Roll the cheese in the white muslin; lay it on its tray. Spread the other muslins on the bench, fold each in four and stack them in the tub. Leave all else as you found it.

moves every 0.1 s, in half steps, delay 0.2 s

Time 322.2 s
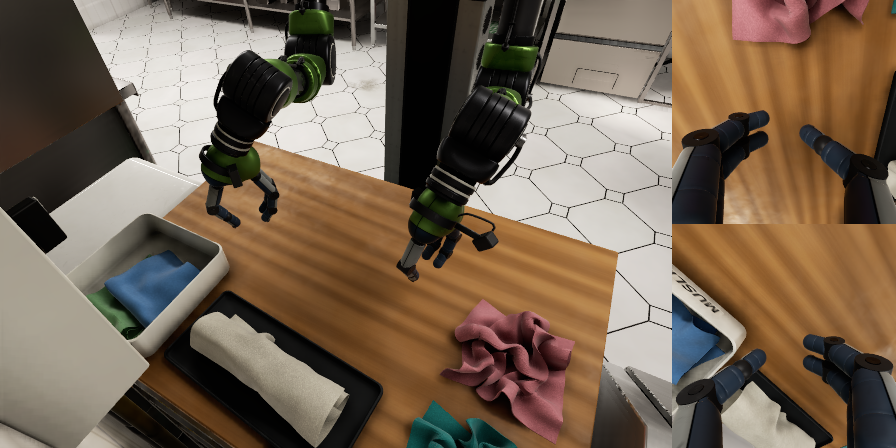C546 R455622374502600500592498539036t500474645i512527646m488526646e481594463 L526627347493600502427496432030t500524645i512477647m488477647e573603433

R617508480496456500500t500501500
R620510480496456500500t500501499i500499500
R619512477496456500500
R616514475496458500500i500499500m500499500
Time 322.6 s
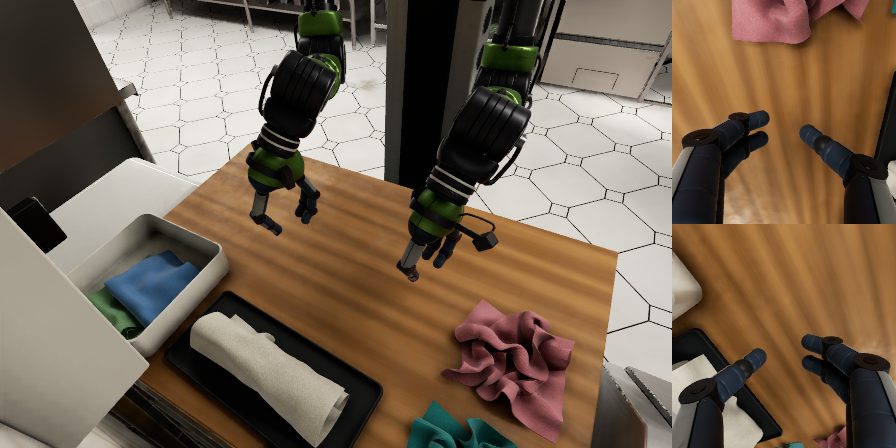C546 R473623371503600498580499560034t500474646i512525647m488525646e487595465 L526627347493600502427496432030t500524645i512477647m488477647e573603433

R608514476496462500500
R591512480496468500500
R569508485497476498500
R543504492498486499500
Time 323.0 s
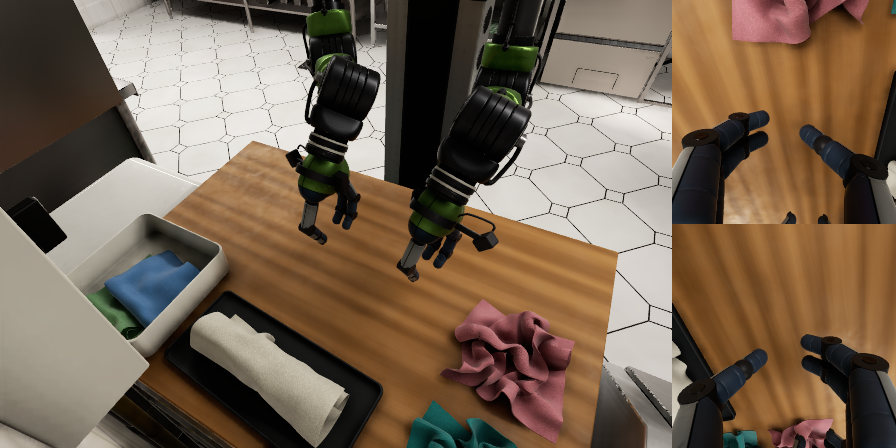C546 R492626367503600497564501577033t500475645i512525647m488524646e492595465 L526627347493600502427496432030t500524645i512477647m488477647e573603433

hold
hold
hold
hold
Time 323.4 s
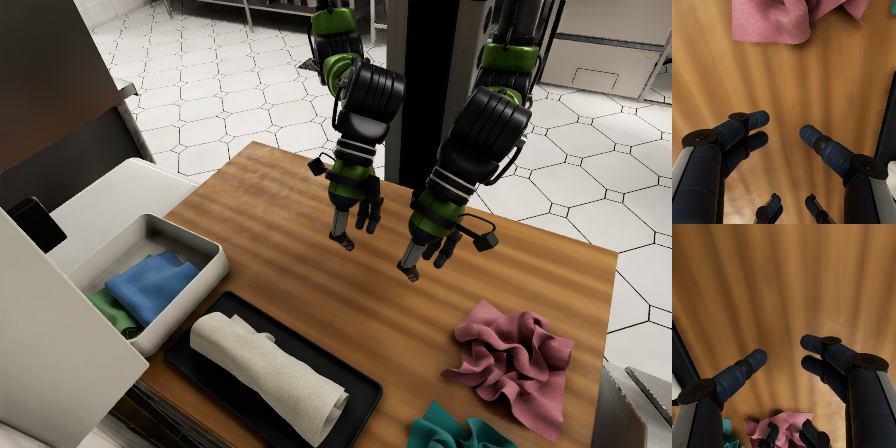C546 R501627365504600496556501583032t500475645i512524647m488524646e495594465 L526627347493600502427496432030t500524645i512477647m488477647e573603433

R499498502 B500501500
B500506500
B500517500
B500530500
B500541500
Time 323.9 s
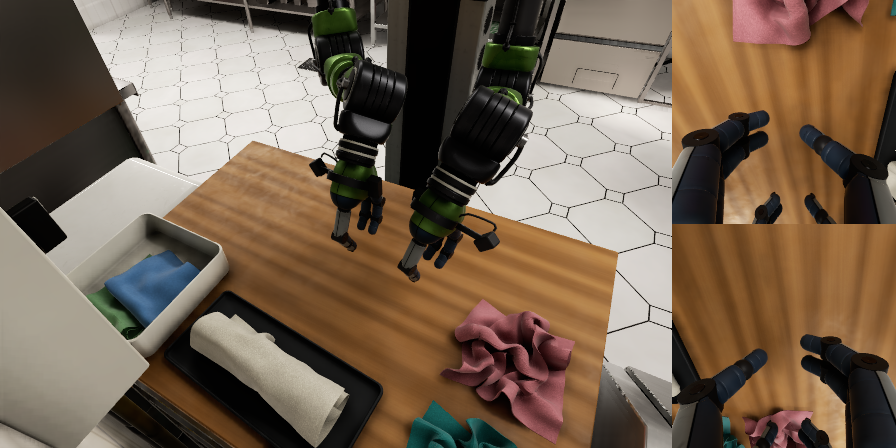C546 R502627365504600496556501583032t500475645i512524647m488524646e495594464 L527627347494600502427496432030t500524645i512477647m488477647e574603432

B500550500
B500557500
B500560500
B500560499
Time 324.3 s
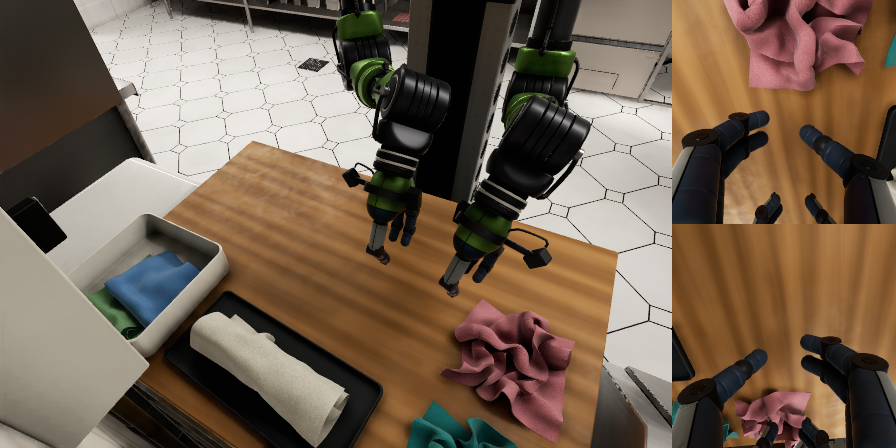C546 R517627356504600496556501583032t500475645i512524647m488524646e509594456 L543627338493600502427496432030t500524645i512477647m488477647e587603425

B500558499
B500553500
B500546500
B500536500
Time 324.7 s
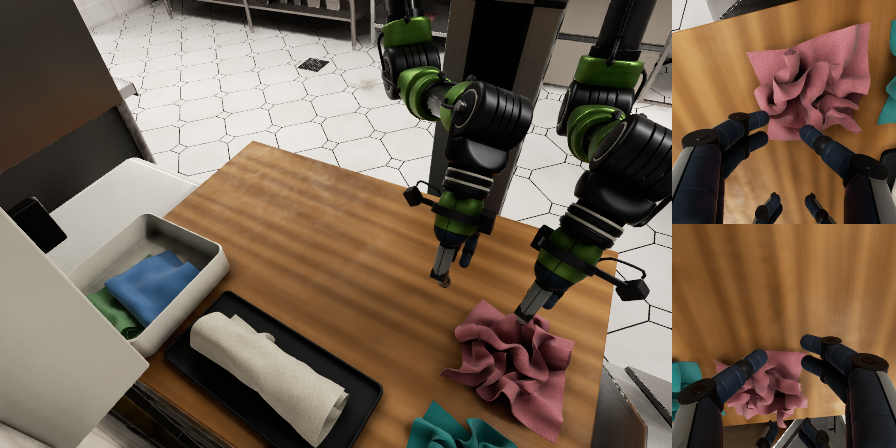C546 R539627344504600496556501583032t500475645i512524647m488524646e530594445 L564627326493600502427496432030t500524645i512477647m488477647e609603413

B500525500
B500512500
hold
hold
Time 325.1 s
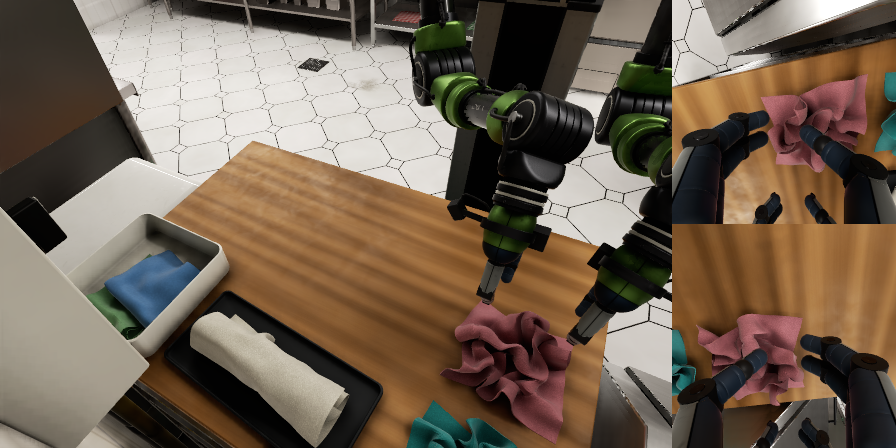C546 R551627337503600496556501583032t500475645i512524647m488524646e544595437 L576627319493600502427496432030t500524645i512477647m488477647e622603405

hold
hold
hold
hold
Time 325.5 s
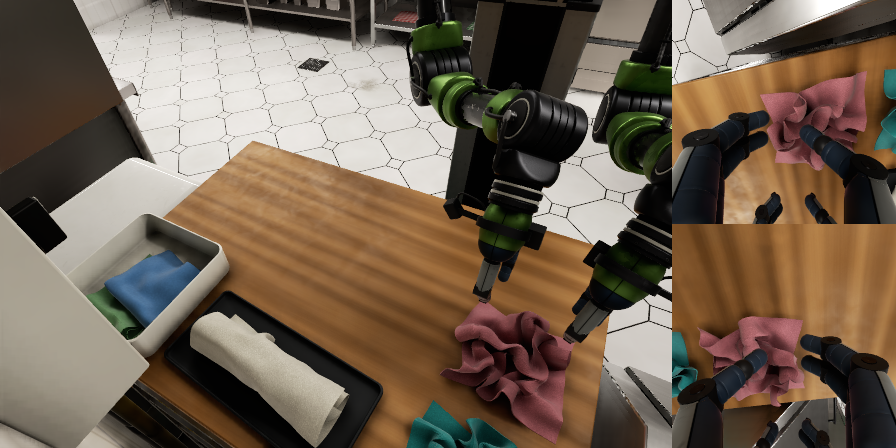C546 R550627338504600496556501583032t500475645i512524647m488524646e544595437 L575627320494600502427496432030t500524645i512477647m488477647e623603405

hold
hold
hold
R498504503t500501500i500499500 L500504507501496498500
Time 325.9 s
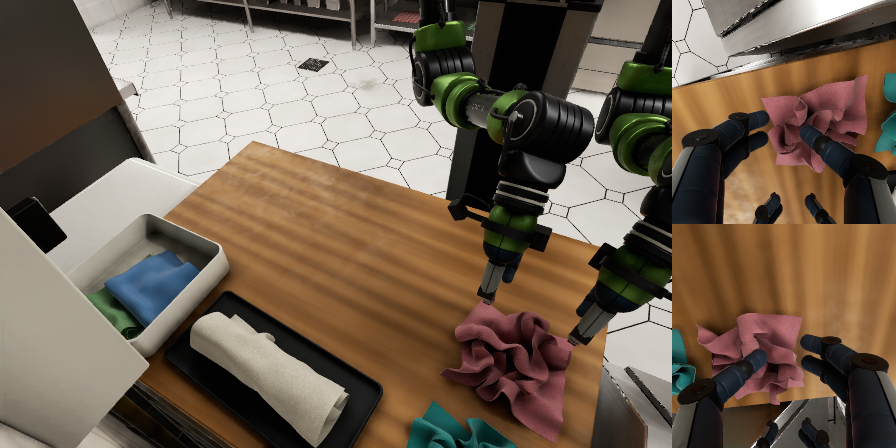C546 R551627337504600496556501583032t500475645i512524647m488524646e545594437 L576627319493600502427496432030t500524645i512477647m488477647e623603405

R501512503501500498500t500504499i500496499m500497499 L504510512502492497500t500499500i500501500m500501500
R501522503502500497500t500501500i500499500m500499500 L507522519504486493500
R499532502505498496500t500503499i500497499m500497499 L507532523504484491500
R497542501505498496500t500500501i500499500m500500501 L507544523504482491500
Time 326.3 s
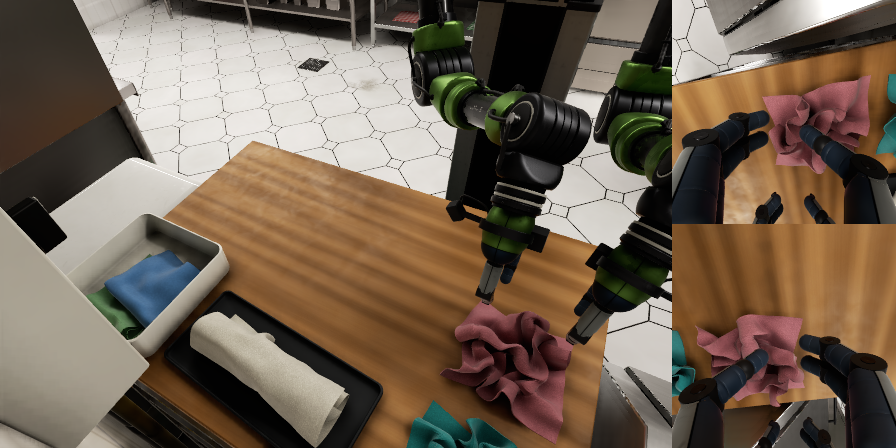C546 R551628337504600496556501583029t500477645i512522646m488523646e545594437 L576628320494600503428498430029t500524645i512478647m488478647e623603405

R497550501503498495500t500499501i500501501 L503552521503484492500
R497554501502500497500 L503554514502488494500
R499552502 L500550507
R499542502 L499544502
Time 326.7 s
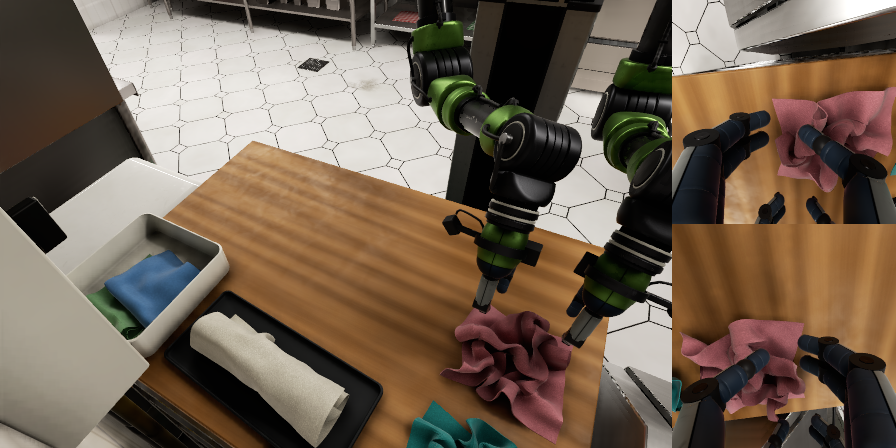C546 R550635337506600499555497584029t500477645i512522647m488523647e544594437 L577635323498600505435502424028t500523645i512478646m488478647e624604409

R499534502 L497534501
R499522502 L497522498
R499514502 L497514498
R497512501 L496510495
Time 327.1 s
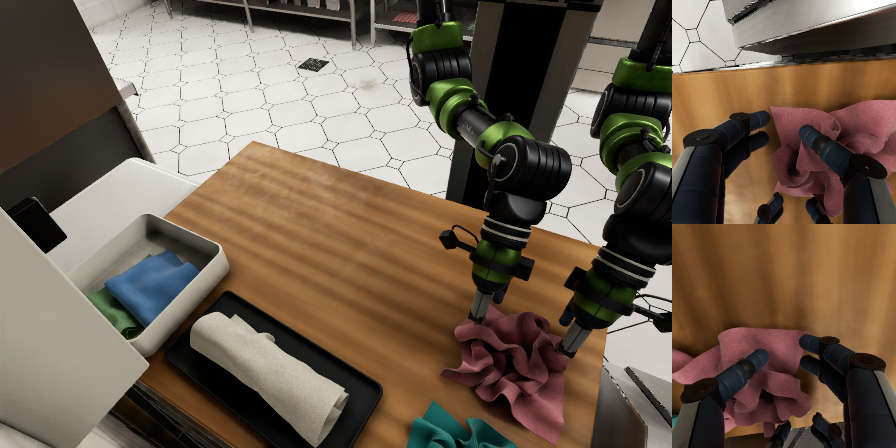C546 R550642337507600500555497583030t500476645i512523647m488523647e544595437 L577642323500600505437503423028t500523645i512478646m488478647e624605411

R497514501 L494512494
R497516501 L494514494
R499516502 L494516494
R499514502 L497514498
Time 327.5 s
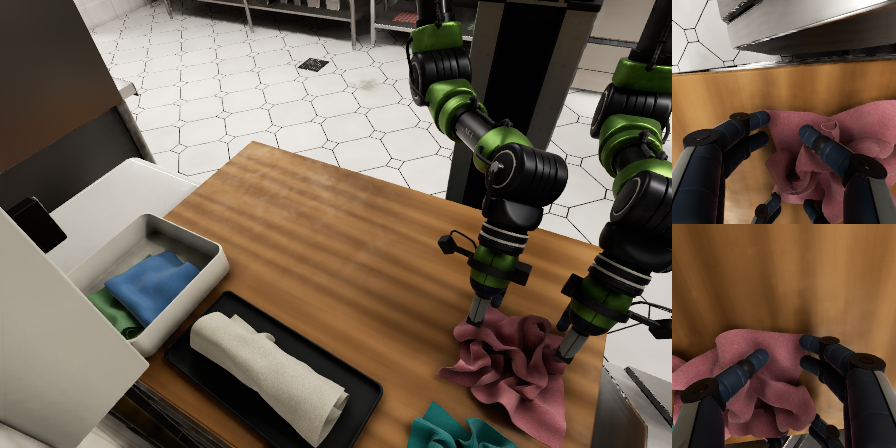C546 R550644337507600499555497583030t500476645i512523647m488523647e543595437 L576644322500600505437503423028t500523645i512478646m488478647e624605410

R501512503 L497512498
hold
hold
hold
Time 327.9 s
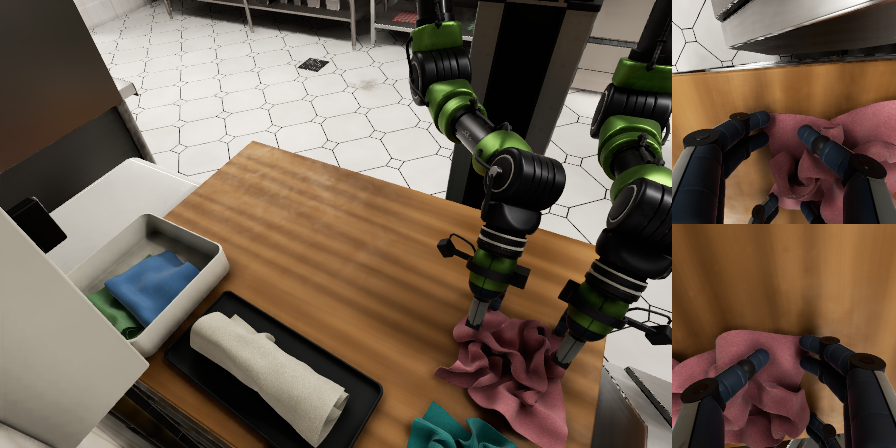C546 R550645336507600499555497583029t500477645i512523647m488523647e543595437 L576646321499600504437503423027t500522645i512478646m488478647e624604409

Ri500499500m500499500
Rt500503499i500496499m500497499 Lt500498500i500503499m500503499
Rt500506498i500494498m500494498 Lt500495499i500505499m500506499
Rt500508498i500493498m500494498 Lt500494498i500506498m500507498
Rt500508498i500494498m500494498 Lt500493498i500506498m500506498
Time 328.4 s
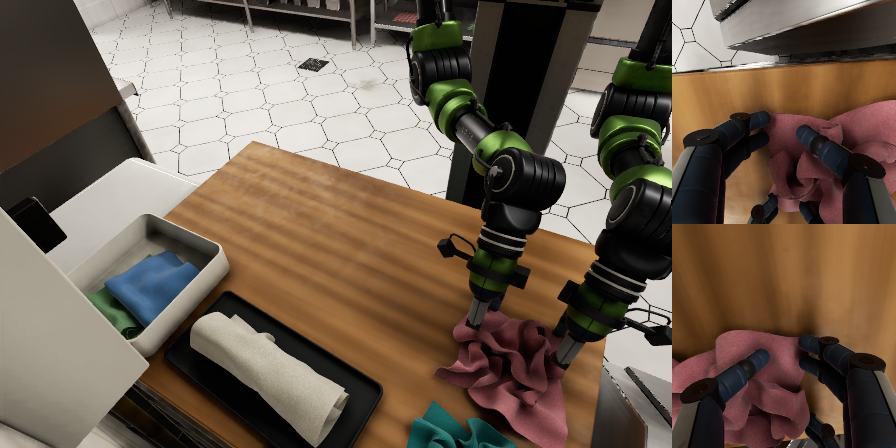C546 R550646336507600499555497583026t500478644i512521646m488521646e543595437 L576646321499600504437502423024t500520644i512479646m488479646e624604409

Rt500510497i500492498m500492498 Lt500494499i500506499m500505499
Rt500509497i500492498m500492498 Lt500495499i500506499m500504499
Lt500495499i500505499m500504499
Ri500496500m500496499 Li500504500
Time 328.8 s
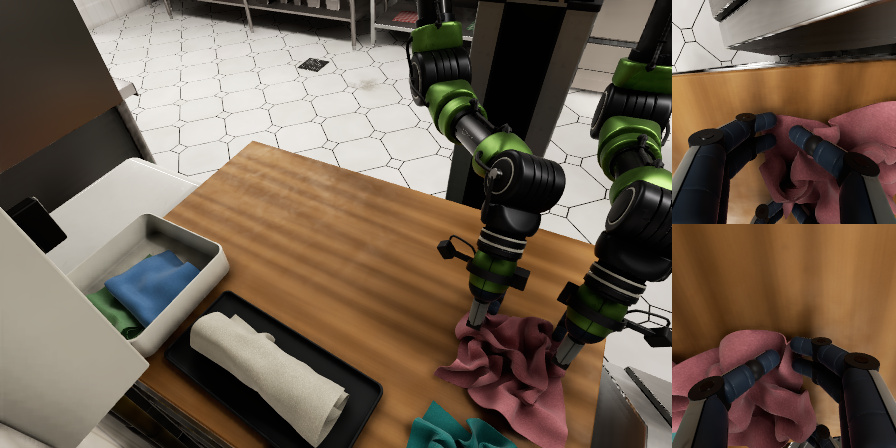C546 R550646336507600499555497583007t500489641i512513643m488513644e543595437 L576646321499600504437503423010t500513642i512485644m488486645e624604409

Rt500501501i500498501m500498500 Lt500498500m500502500
Rt500502500i500498501m500498500 Lt500498500i500503500m500503500
Rt500505499i500496500m500496499 Lt500496499i500504499m500504499
Rt500507498i500494499m500494499 Lt500494498i500506499m500506499
R499500502t500509497i500492498m500492498 L501500503t500491497i500508498m500507498
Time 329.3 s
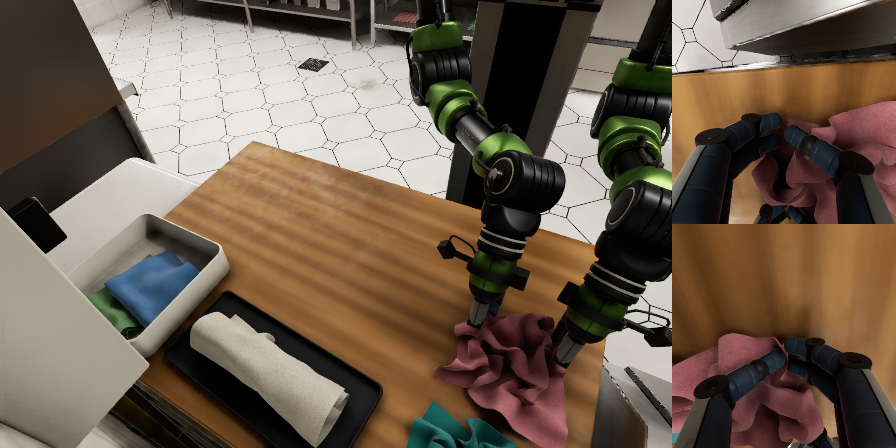C546 R550646337507600499555497583000t500492641i512508643m488509643e544595437 L576646321499600504437503423002t500509642i512490644m488490644e624604409

Rt500512494i500490496m500489496 Lt500491496i500508497m500508497
Rt500513493i500488496m500488495 Lt500491496i500508497m500508497
Rt500515492i500487495m500487494 Lt500489494i500510496m500510496
Rt500516491i500486494m500486494 Lt500487493i500512495m500512495
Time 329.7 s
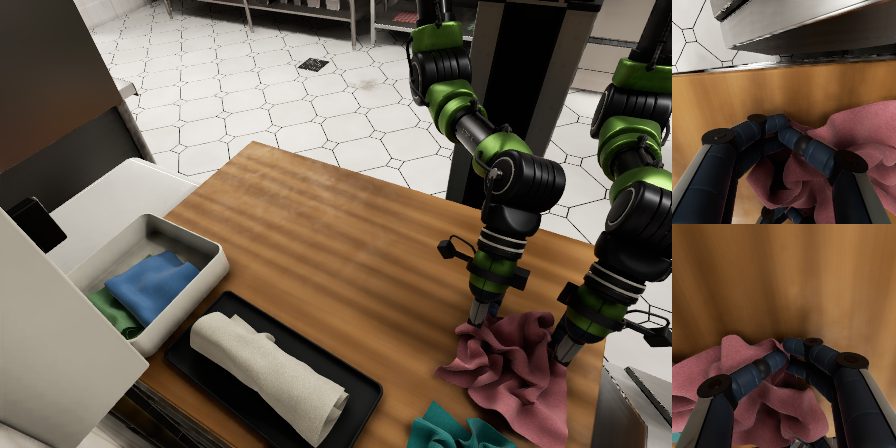C546 R550646337507600499555497583000t500494641i512507643m488507644e544595437 L576646321500600505437503423000t500503640i512495643m488495643e624604409

Rt500517491 L499496502t500486492m500512494
Ri500486494 Li500512494m500512494
Rm500486493 Lm500512494
Li500512494
R501500503
Lt500508506i500496504m500496504
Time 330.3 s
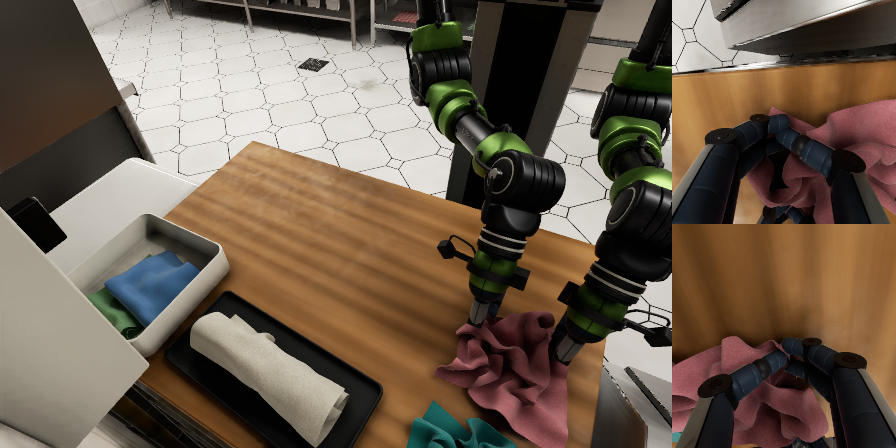C546 R550646336507600499555497583000t500494641i512506644m488506644e543595437 L576646321499600505437503423000t500501640i512497643m488497643e624604409

Lt500506506i500498504m500498504
Lm500500503
Lt500499502i500502502m500503501
Rt500517490m500485493 Lt500497501i500503501m500504500
R499500502 Lt500496501
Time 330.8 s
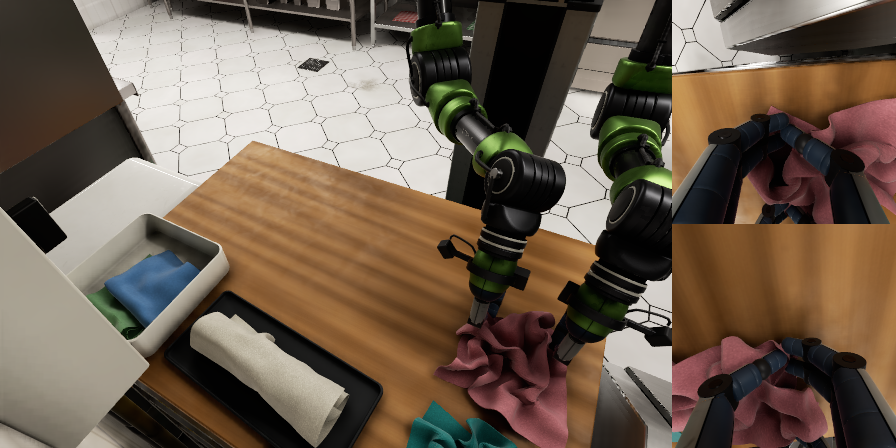C546 R550646337507600499555497583000t500494641i512506644m488506644e544595437 L576646321499600504437503423000t500505644i512496646m488496646e624604409

Lt500492496i500507497m500508496
Lt500482489i500516492m500517491
Ri500486493 L501502503t500474482i500523487m500524487
L501494503
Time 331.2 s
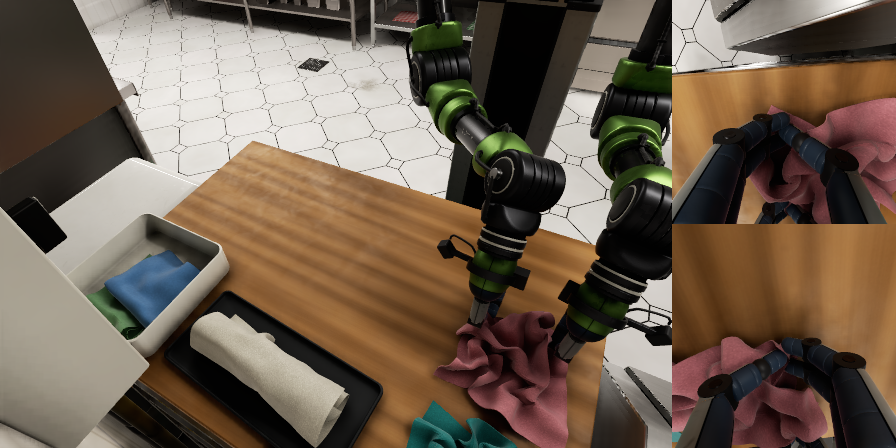C546 R550646337507600499555497583000t500494641i512506644m488506644e544595437 L576645321499600504437503423000t500503645i512497647m488497647e624604409

L501488503500506500500t500477485
L499488502498520499500i500519489m500519489
L498490503498530499500t500481488i500517490m500517490
L498494503497538498500t500491494i500507495m500507495
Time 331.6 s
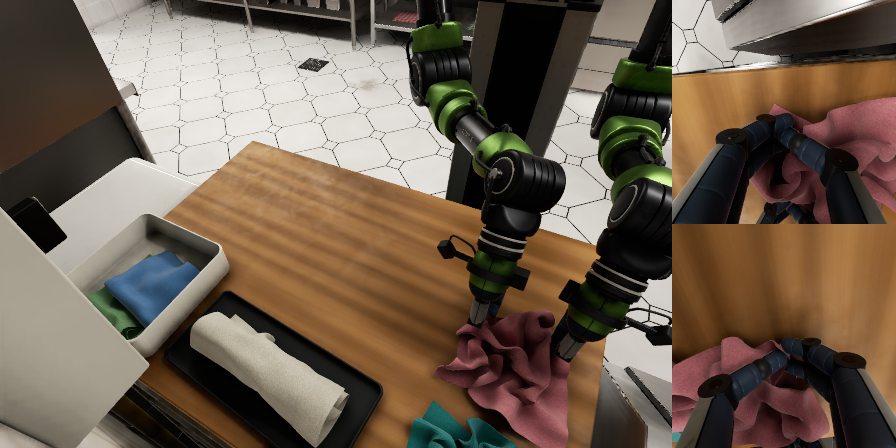C546 R550646336507600499555497583000t500494641i512506644m488506644e544595437 L576645321500600505436503424000t500500643i512501646m488501646e624604409

L498496503498536499500t500505501i500495500m500495500
L496498502497532501500t500514502i500487501m500487501
L496498502497524501500t500510503i500491501m500491501
L496498502498518499500t500513502i500489501m500488501
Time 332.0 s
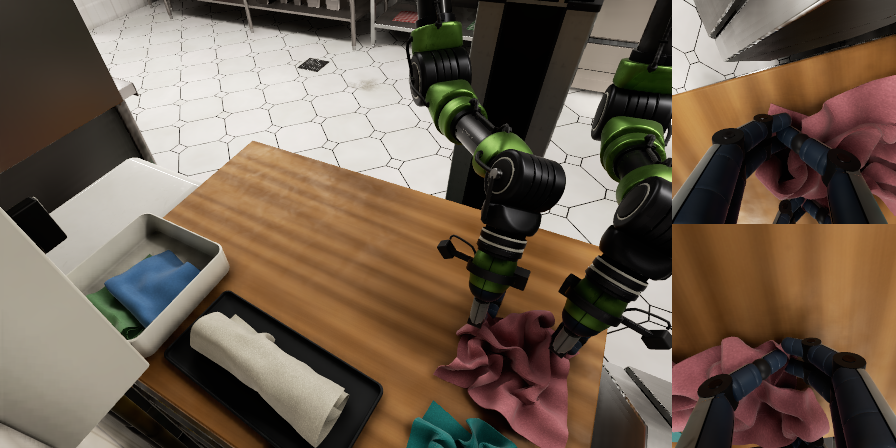C546 R550646336507600499555497583000t500494641i512506644m488506644e544595437 L576644321501600503422503437000t500502643i512497646m488498646e624604408

L496498502498514499500t500507501
L496498502500510500500t500507500i500493500m500493500
L495500504500508500500t500506500i500494500m500494500
Li500495500m500495500
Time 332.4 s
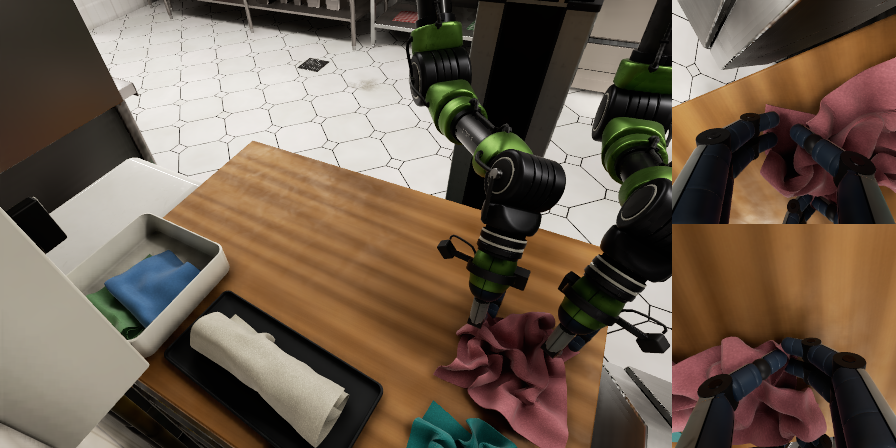C546 R550646336507600499555497583000t500494641i512506644m488506644e544595437 L575644321502600502416503445012t500515645i512486646m488486646e623604408

L496500502t500505500i500495500m500495500
L493500500i500496500m500496500
L492502497
L494506498
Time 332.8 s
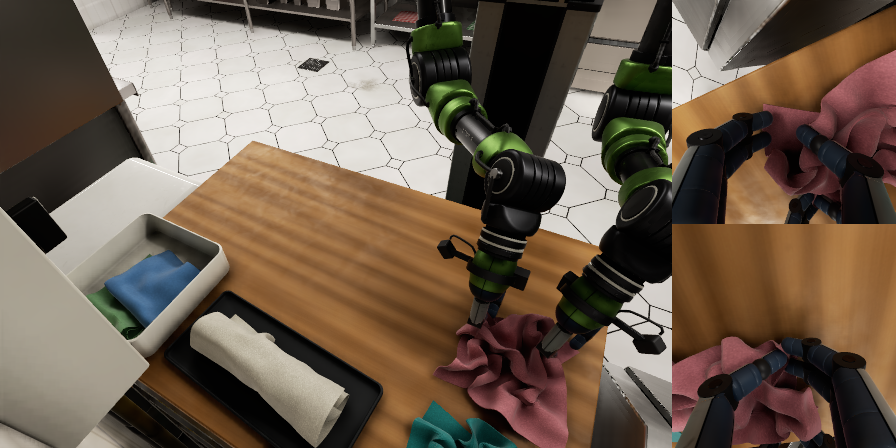C546 R550646336507600499555497583000t500494641i512506644m488506644e544595437 L575644321502600502415503447025t500522645i512480646m488480647e623604407

L497508501
L499510502
L499510502
L501508503
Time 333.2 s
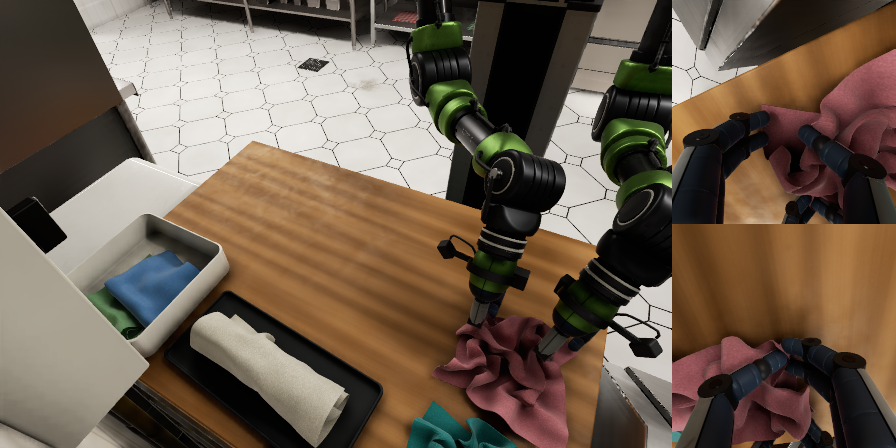C546 R550646336507600499555497583000t500494641i512506644m488506644e544595437 L574645321502600502415503448028t500523645i512478646m488478647e623604407

hold
hold
L501508503497500498500t500502501
L500508504495500497500t500501501
Lt500497499i500503499m500503499
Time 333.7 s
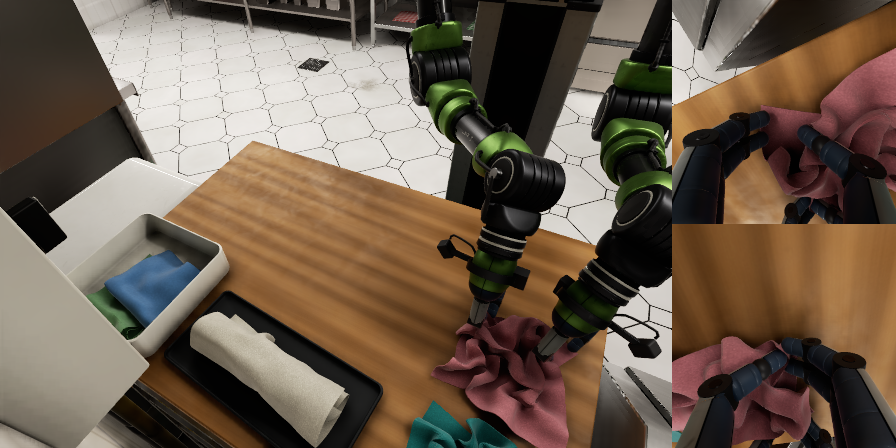C546 R550646337507600499555497583000t500494641i512506644m488506644e543595437 L574646321501600501415502448027t500522645i512478646m488478647e623604407

Lt500493498i500506498m500506498
Lt500491497i500507498m500508498
Lt500494498
Lt500495499i500505499m500505499
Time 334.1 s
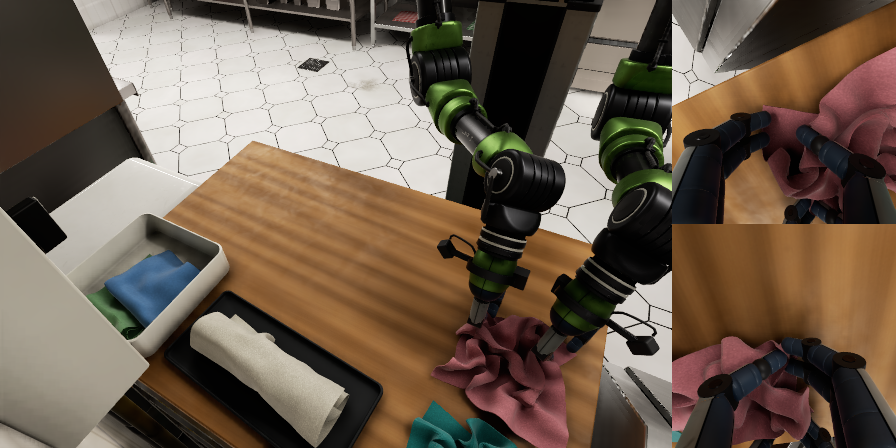C546 R550646337507600499555497583000t500494641i512506644m488506644e543595437 L573646321502600499415501448022t500519644i512480646m488480645e623604408

L501502503m500503500
L501502503t500497500i500504500m500503500
Lt500497500i500503500m500503500
Lt500497500i500503500m500503500
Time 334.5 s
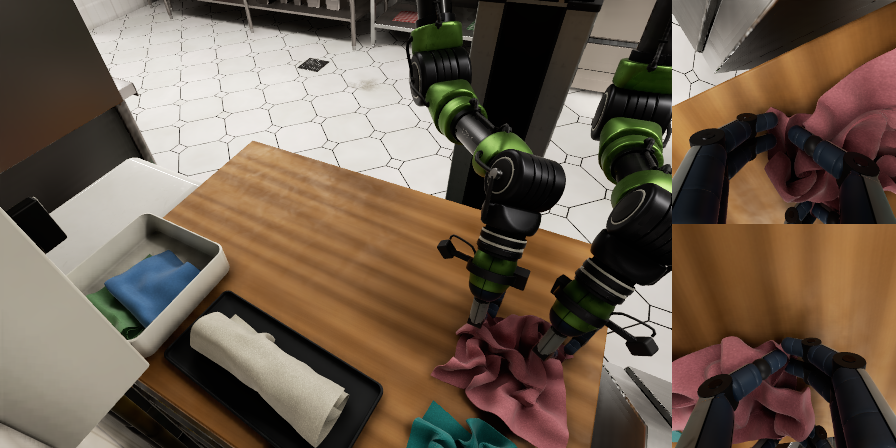C546 R550646337507600499555497583000t500494641i512506644m488506644e544595437 L574646321503600499415502448009t500512642i512486644m488486644e623604408

Li500503500m500503500
Lt500498500i500504499m500503500
hold
Lt500500501i500501500
Lt500501502i500500501m500500501
Lt500503502i500499501m500499501
hold
Lt500503502i500499501
Lt500504502m500498502
